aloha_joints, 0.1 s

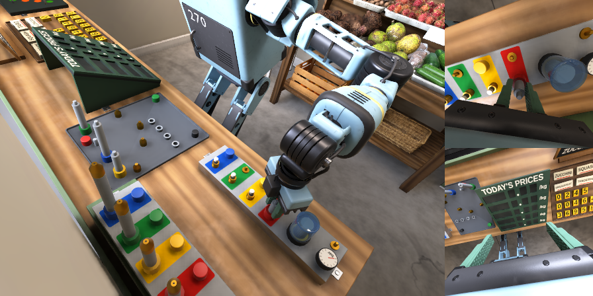R joints 139 38 -77 97 115 -114 67, 438 -193 374, 0 0 -100, 0 -100 0, 110. L joints 60 86 -40 92 87 -87 155, 406 590 71, 0 0 -100, 49 87 0, 26. Torso joints 433. Base. Camera 739 676 575, -53 -43 -73, -72 68 12
[1.053, 1.509, -0.700, 1.602, 1.521, -1.510, 2.702, 0.24, 2.426, 0.668, -1.343, 1.698, 2.013, -1.996, 1.168, 1.00, 0.433, 0.000, 0.000, 0.000]

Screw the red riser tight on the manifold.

[1.052, 1.510, -0.700, 1.605, 1.521, -1.510, 2.705, 0.10, 2.427, 0.669, -1.343, 1.699, 2.014, -1.996, 1.169, 1.00, 0.433, 0.000, 0.000, 0.000]
